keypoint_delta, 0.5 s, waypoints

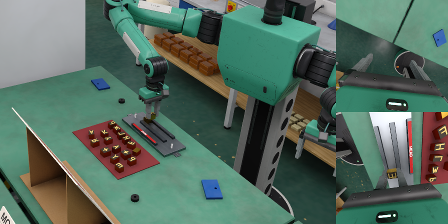R 29 990 1597, 1 100 0, -80 1 -60, 27. L 521 821 1125, 0 100 0, -78 0 62, 110. Base. Camera 1055, 5 52 85, 100 -9 0

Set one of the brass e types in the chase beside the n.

R500513501478501484521501516 L500500500 B500500500
